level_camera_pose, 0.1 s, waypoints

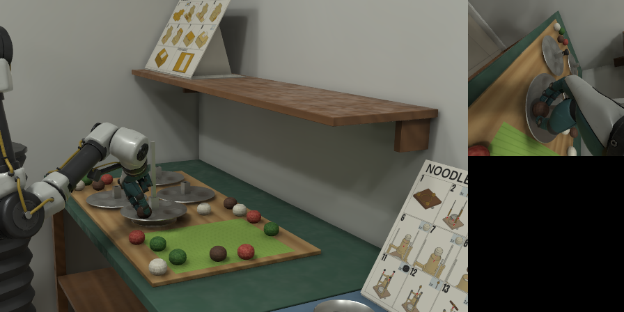R -232 475 1518, 34 92 18, -46 0 89, 28, tips 14 23 124, 24 65 126, 6 66 125, -10 42 58, -22 41 53. Base. Camera 540, 0 22 98, 100 -1 0
R442619630534592518454500589028t500500500i500500500m500500500r500500500l500500500 B500500500

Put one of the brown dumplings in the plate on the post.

R442619630535592518455499589014t501507499i499496499m500498499
